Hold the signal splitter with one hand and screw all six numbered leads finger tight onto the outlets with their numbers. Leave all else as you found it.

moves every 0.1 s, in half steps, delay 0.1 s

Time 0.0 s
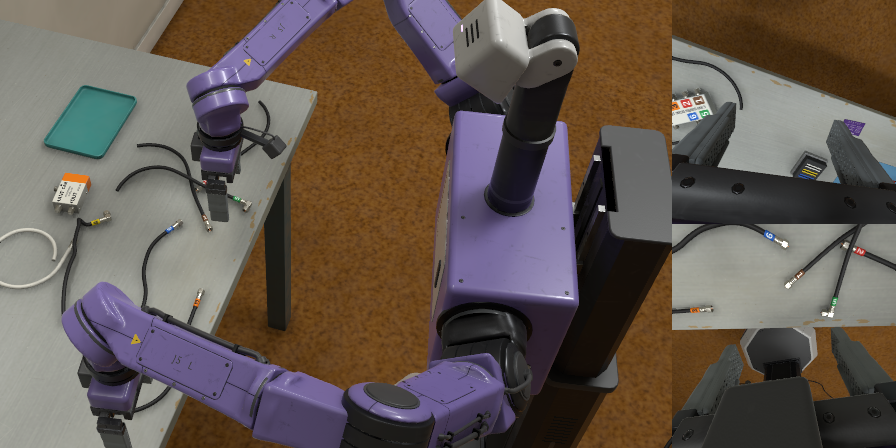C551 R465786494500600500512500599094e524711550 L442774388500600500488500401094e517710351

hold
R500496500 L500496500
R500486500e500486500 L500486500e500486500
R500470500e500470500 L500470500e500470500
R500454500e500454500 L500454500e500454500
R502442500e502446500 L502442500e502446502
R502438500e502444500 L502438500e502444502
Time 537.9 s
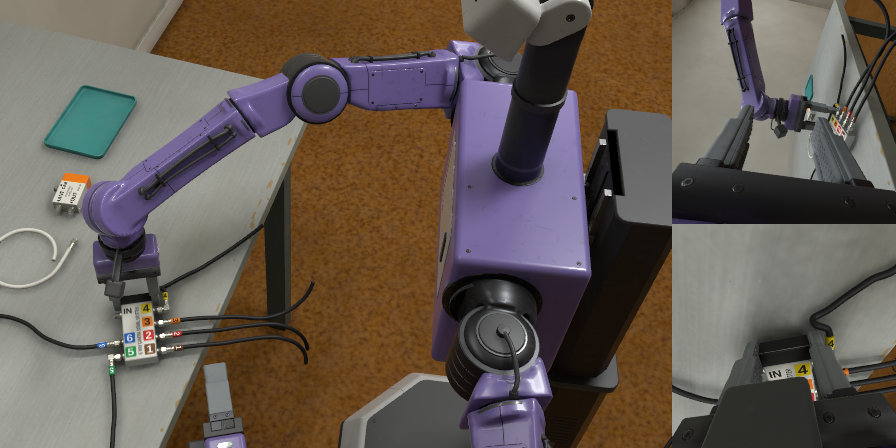C551 R430812458502600493598499519049e499730499 L469771400481500598500600500060e555744320

R500510500
R500508500
hold
hold
hold
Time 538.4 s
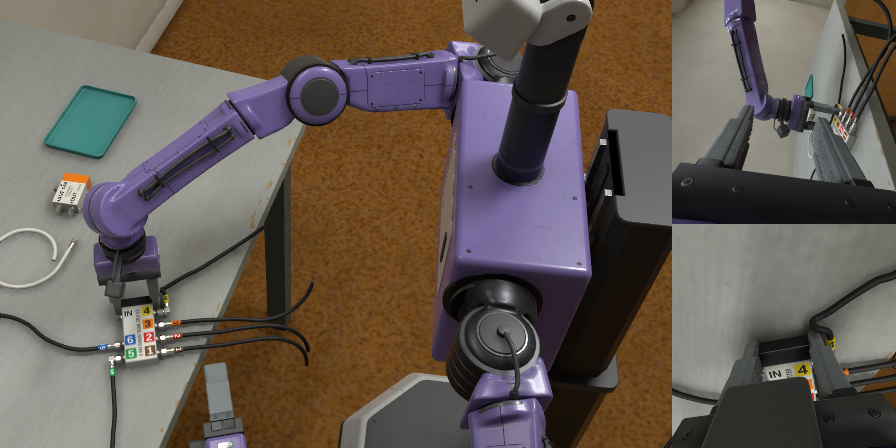C551 R430814457503600491598499519049e499732499 L469771400481500598500600500060e555744320

hold
hold
R500504500
R500506500
hold
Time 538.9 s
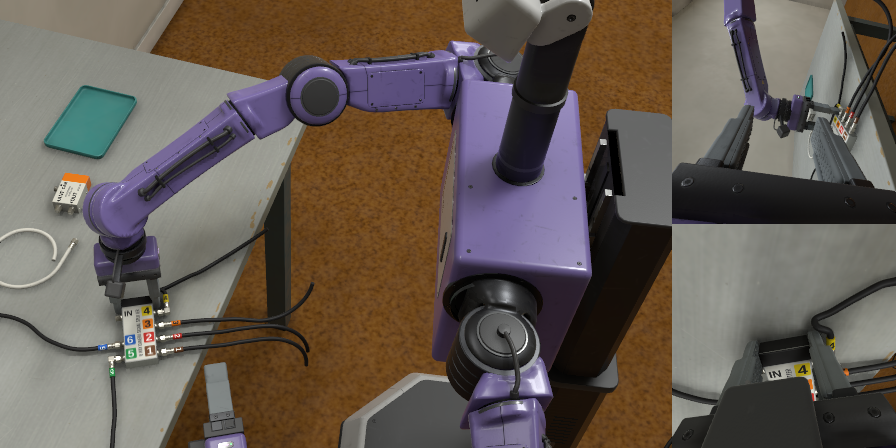C551 R430814457502600491598499519049e499732499 L469771400481500598500600500060e555744320

hold
R498500500
R500500500
hold
hold
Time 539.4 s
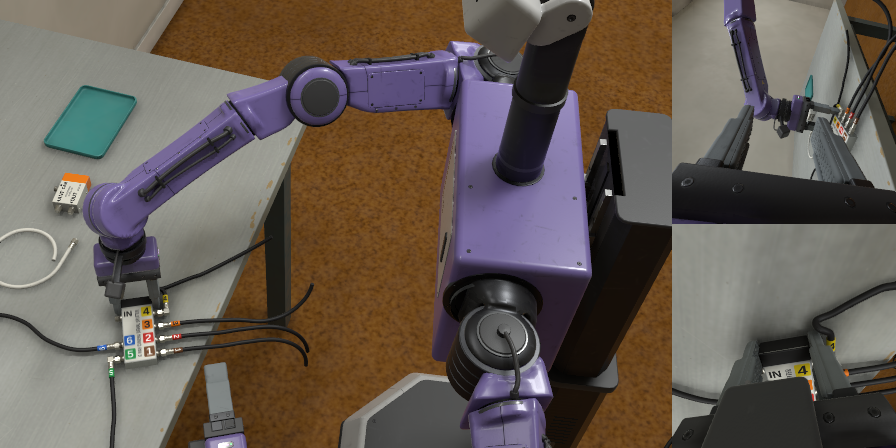C551 R430814457502600491598500519049e499732499 L469771400481500598500600500060e555744320

hold
hold
hold
R502500502502500500510
R502500502502500498509
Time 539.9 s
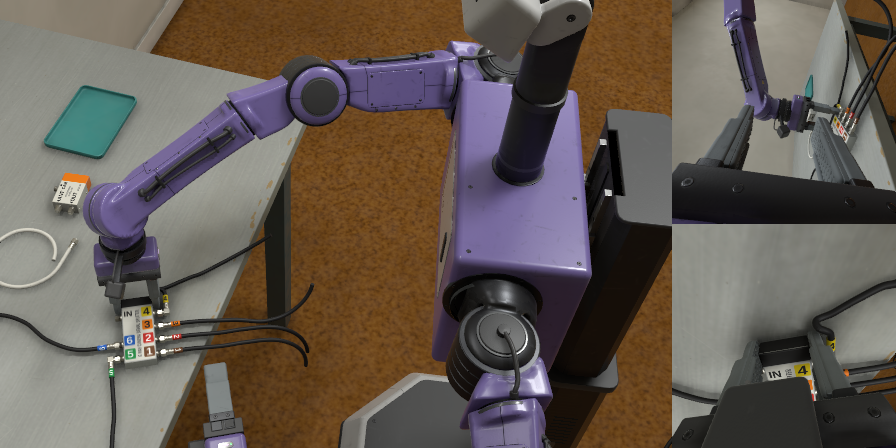C551 R430814457502600491598500519049e499732499 L469771400481500598500600500060e555744320

hold
R502496502
R502488500
R500472500
R502456500
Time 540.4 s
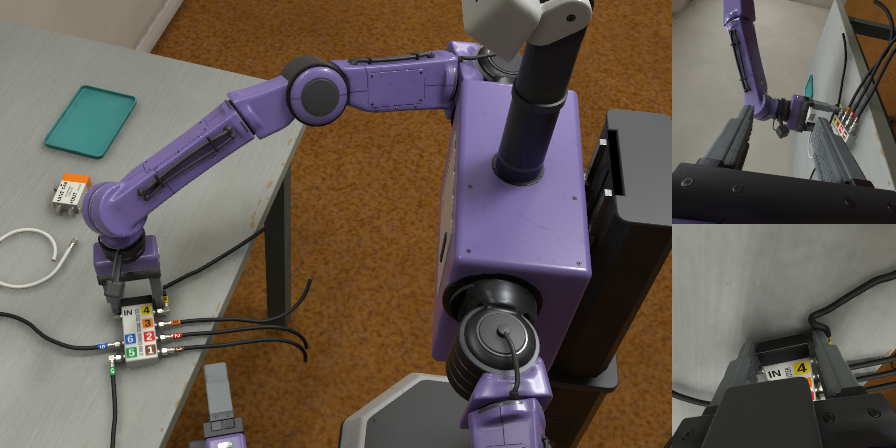C551 R430812457503600492598499519058e499731499 L469771400481500598500600500060e555744320

R504434502
R510416506
R520396509
R527382511
R533376511
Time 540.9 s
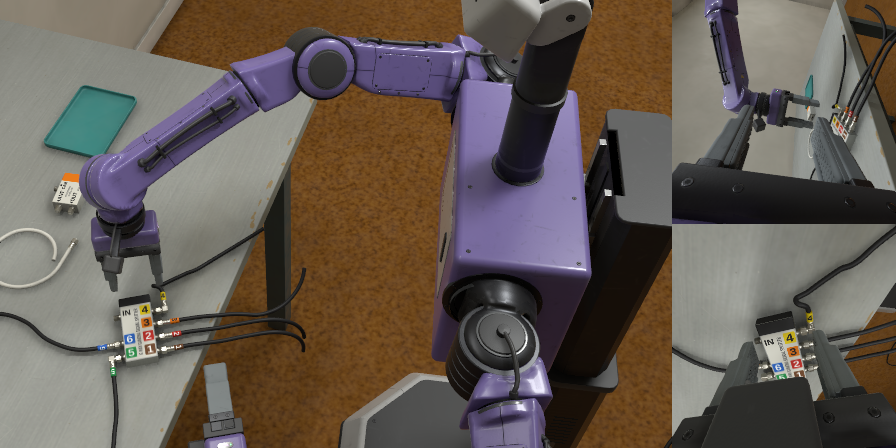C551 R432796458503600492598499519058e501721501 L469771400481500598500600500060e555744320

R533378513e531420531
R529398511
R520426509
R512456505
hold
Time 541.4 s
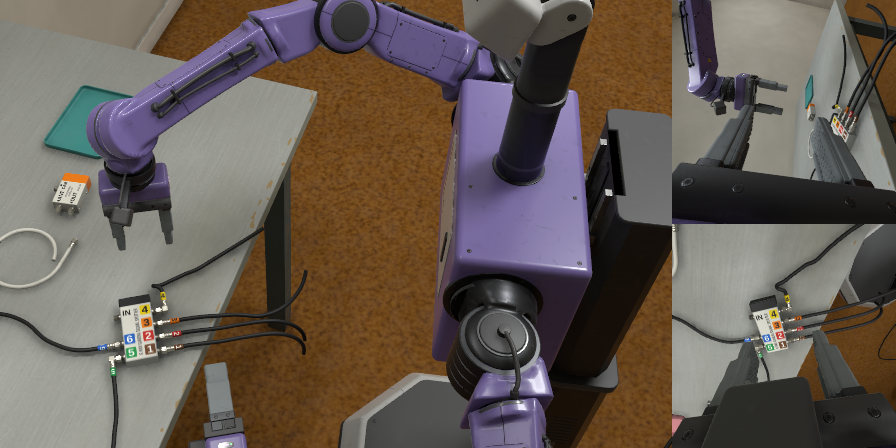C551 R438774461502600492598499519058e507704507 L469771400481500598500600500060e555744320

hold
hold
hold
hold
hold
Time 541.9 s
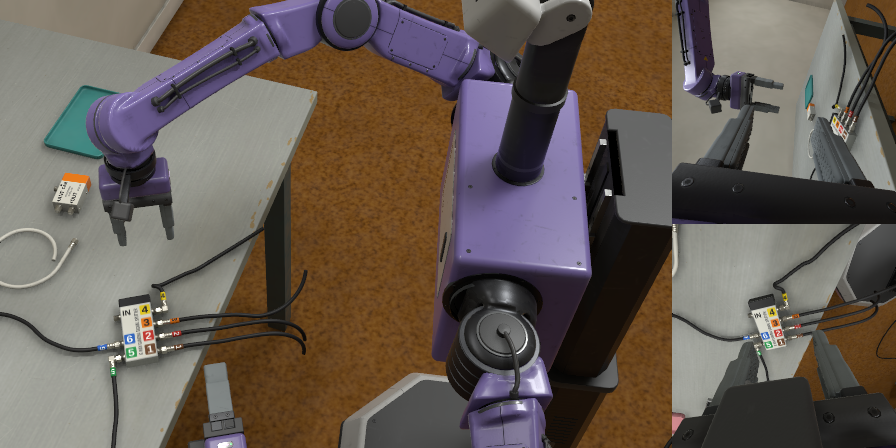C551 R438772461503600492598499519058e508703507 L469771400481500598500600500060e555744320

hold
hold
hold
hold
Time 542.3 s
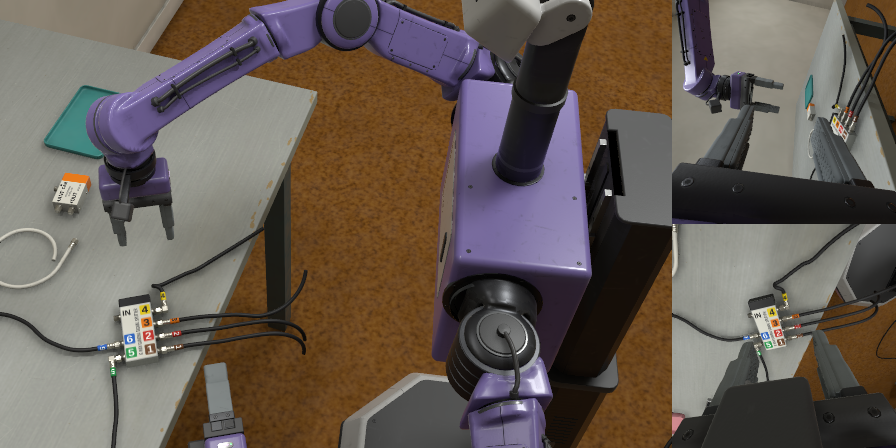C551 R438772461503600492598499519058e508703507 L469771400481500598500600500060e555744320

hold
hold
hold
hold
hold
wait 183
done
